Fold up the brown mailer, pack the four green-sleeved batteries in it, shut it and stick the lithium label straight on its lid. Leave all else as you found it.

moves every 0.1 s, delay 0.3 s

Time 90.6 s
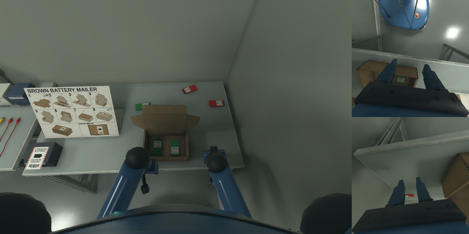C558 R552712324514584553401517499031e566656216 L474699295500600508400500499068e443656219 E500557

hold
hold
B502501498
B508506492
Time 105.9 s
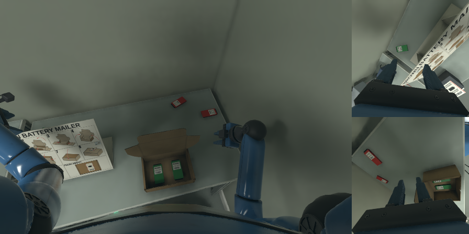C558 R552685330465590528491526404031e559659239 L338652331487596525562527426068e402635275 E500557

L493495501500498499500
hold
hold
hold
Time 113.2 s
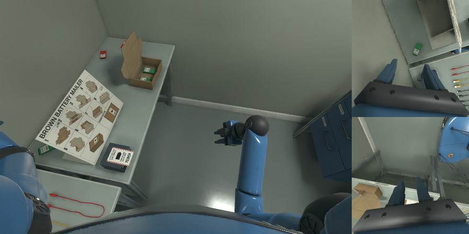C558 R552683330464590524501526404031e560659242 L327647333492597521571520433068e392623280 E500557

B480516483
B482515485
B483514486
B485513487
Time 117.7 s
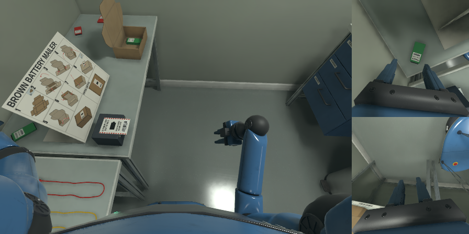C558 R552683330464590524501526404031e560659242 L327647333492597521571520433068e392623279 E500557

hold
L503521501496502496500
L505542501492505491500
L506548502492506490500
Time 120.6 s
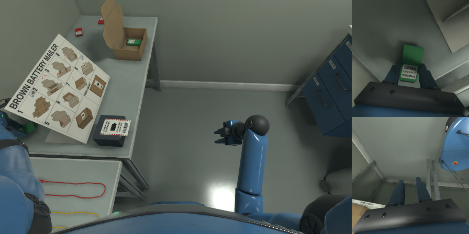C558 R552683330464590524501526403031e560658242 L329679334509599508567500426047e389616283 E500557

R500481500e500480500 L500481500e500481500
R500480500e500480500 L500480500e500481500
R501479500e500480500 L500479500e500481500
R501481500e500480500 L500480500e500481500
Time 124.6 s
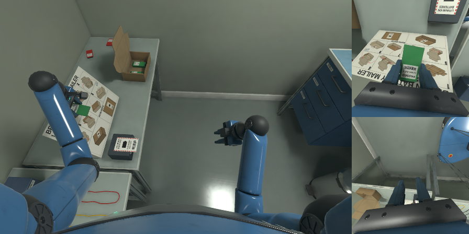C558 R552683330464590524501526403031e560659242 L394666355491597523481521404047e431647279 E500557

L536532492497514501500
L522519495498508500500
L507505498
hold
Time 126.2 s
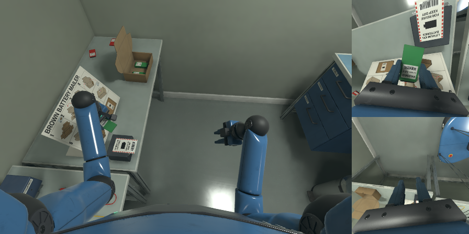C558 R552683330464590524501526404031e561659243 L418687350495598517454513412047e444654268 E500557

L501500500 B521474525
B523471527
B525469529
B526467531
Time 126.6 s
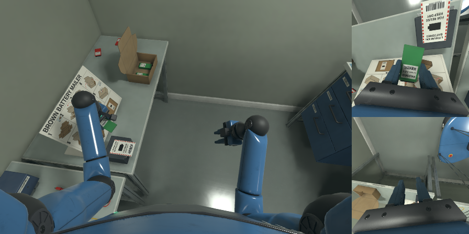C558 R552683330464590524501526404031e561659244 L418687350495598517454513412047e444654268 E500557

B528465533
B530463535
B531462536
B532460538
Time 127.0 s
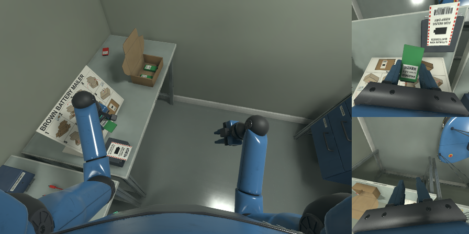C558 R552683330464590524501526404031e562659244 L418687350495598517454513412047e444654268 E500557

B534459539
B536457541
B536456542
B537455543
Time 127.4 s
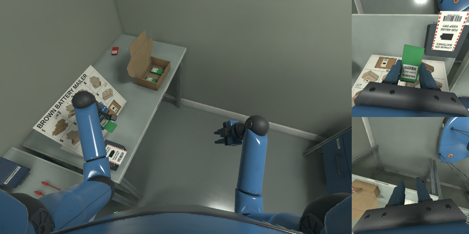C558 R552683330464590524501526404031e562659245 L418687350495598517454513412047e445654269 E500557

B538453544
B539452545
B540452546
B541452547
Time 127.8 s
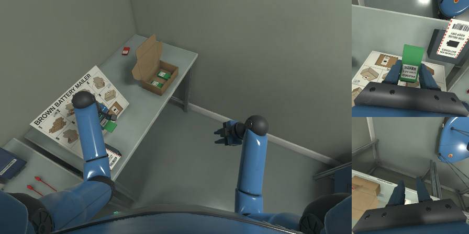C558 R552683330464590524501526403031e560659242 L418687350495598517454513412047e443654268 E500557

B541451548
B541450548
B542450548
B542450548
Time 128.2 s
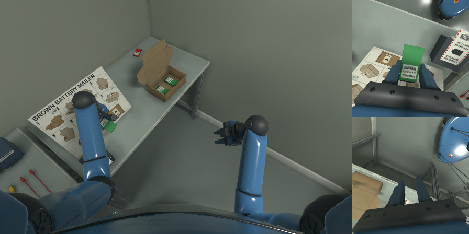C558 R552683330464590524501526404031e562659245 L418687350495598517454513412047e444654269 E500557

B542449548
B541449548
B541450547
B541451547
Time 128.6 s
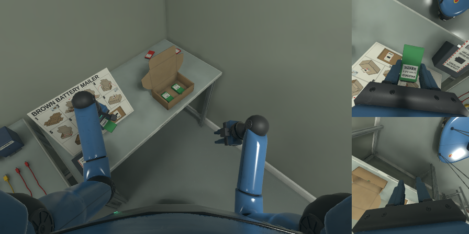C558 R552683330464590524501526404031e562659246 L418687350495598517454513412047e445654269 E500557

B541451547
B540452546
B539453545
B539453545
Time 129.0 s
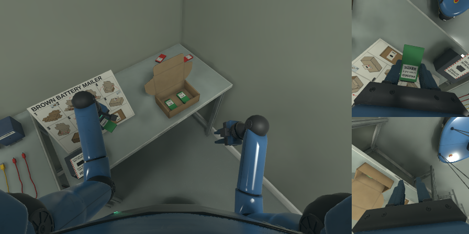C558 R552683330464590524501526404031e559659242 L418687350495598517454513412047e442654268 E500557

B538454544
B537455543
B535457541
B534458540
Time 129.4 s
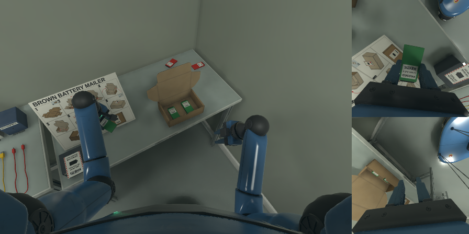C558 R552683330464590524501526403031e562659245 L418687350495598517454513412047e445654268 E500557

B533460538
B532461537
B530463535
B528464534
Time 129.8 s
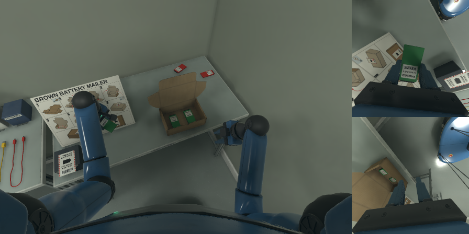C558 R552683330464590524501526403031e561659244 L418687350495598517454513412047e444654268 E500557

B527466532
B526469530
B524471527
B521473525
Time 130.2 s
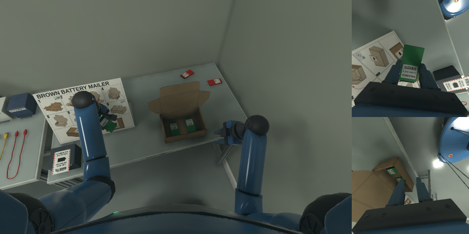C558 R552683330464590524501526403031e561659244 L418687350495598517454513412047e444654268 E500557

B519475524
B518477522
B516479519
B514482516
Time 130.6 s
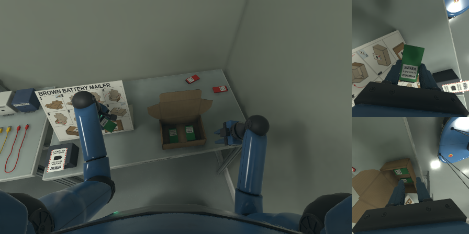C558 R552683329464590524501526403031e560659242 L418687350495598517454513412047e443654267 E500557

B512485514
B510488512
B508490510
B506492507
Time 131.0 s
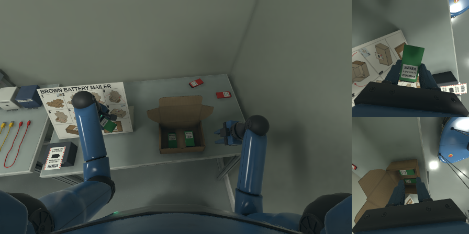C558 R552683330464590524501526403031e560659243 L418687350495598517454513412047e443654268 E500557

B503495504
hold
hold
hold
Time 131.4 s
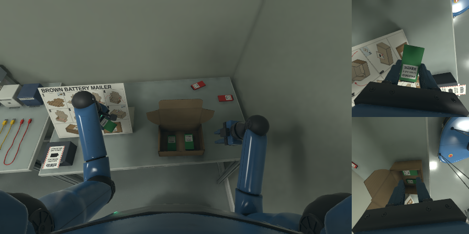C558 R552683330464590524501526403031e560659242 L418687350495598517454513412047e443654267 E500557

hold
hold
hold
hold
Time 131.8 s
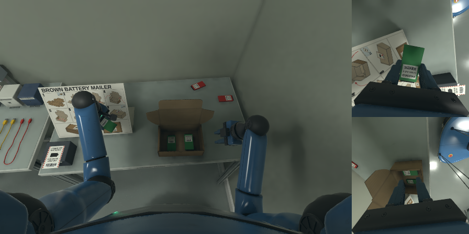C558 R552683330464590524501526404031e560659242 L418687350495598517454513412047e443654268 E500557

hold
hold
L519504498499507500500
L540509496498515501500
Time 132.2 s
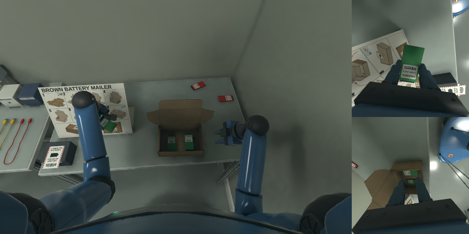C558 R552683330464590524501526403031e560659242 L418687350495598517454513412047e443654267 E500557

L547510495497517501500
L546509495497517500500
L546510495497517500500
L545510495497516501500
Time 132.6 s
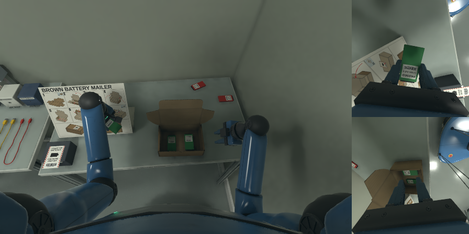C558 R552683330464590524501526403031e560659242 L427689349496599516444511418047e446655265 E500557

L544509494497516501500
L545510494497517500500
L545510494497517500500
L545509494498517500500
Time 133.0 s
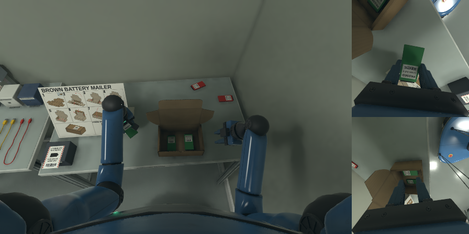C558 R552683330464590524501526403031e560659242 L450694347498599511423505437047e452656263 E500557

L545508493498517500500
L545508493497517500500
L545509493497516500500
L545509493498516500500
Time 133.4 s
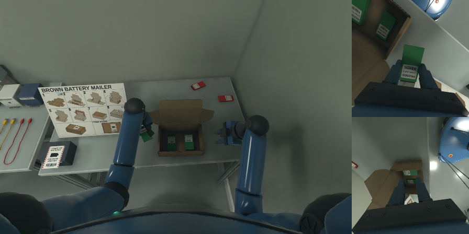C558 R552683330464590524501526403031e560659242 L467698345499600508410503457047e455656263 E500557

L545509493498517500500
L541507494498516500500
L525504496498509500500
L508501498499503500500
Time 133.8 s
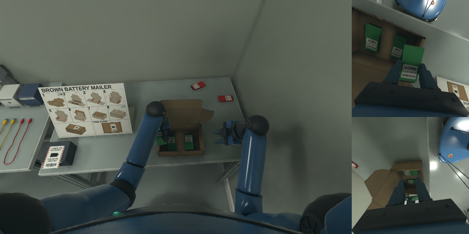C558 R552683330464590524501526403031e560659242 L490703341500600504401500484047e463654266 E500557

hold
hold
hold
hold
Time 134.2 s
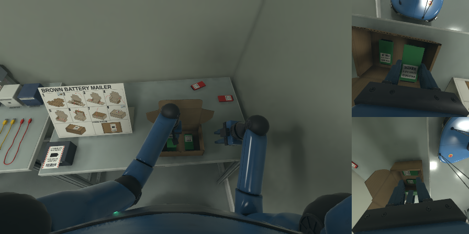C558 R552683330464590524501526403031e559659242 L499704340500600502400500496047e465653267 E500557

L500518500497500500500
L500537500493500500500
L500543501491499500500
L500540501492499499500
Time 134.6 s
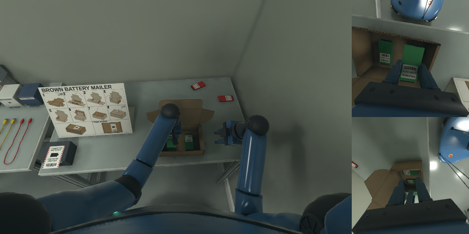C558 R552683330464590524501526403031e560659242 L499705340500600501400500496047e465653268 E500557

L499527500496500499500
L499514500499500500517
L500505499
hold
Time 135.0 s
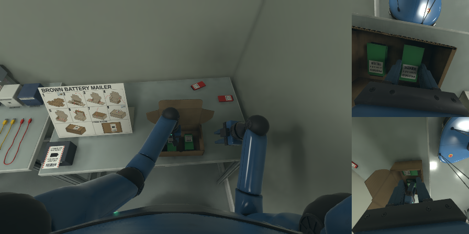C558 R552683330464590524501526403031e560659242 L499724340500599488400500496047e467650275 E500557

L500500500
hold
hold
hold
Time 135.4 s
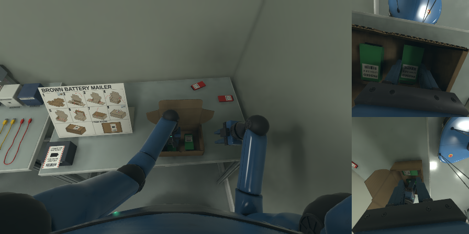C558 R552683330464590524501526404031e560659242 L499726340500599488400500496056e468650276 E500557

hold
hold
hold
R502500505 L499484500500504499467
